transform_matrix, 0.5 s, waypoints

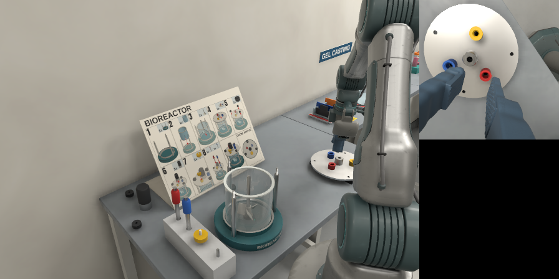R 337 -439 111, 0 1 -100, -53 85 1, 35. Base. Camera -100 491 698, 67 -56 -49, -66 -75 -4
matrix: -0.848 -0.530 0.000 0.337 -0.530 0.848 0.014 -0.439 -0.008 0.012 -1.000 0.111; gripper: 0.035
base: 0.000 0.000 0.000

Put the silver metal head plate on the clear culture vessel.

matrix: -0.842 -0.539 0.003 0.334 -0.539 0.842 0.001 -0.472 -0.003 -0.001 -1.000 0.092
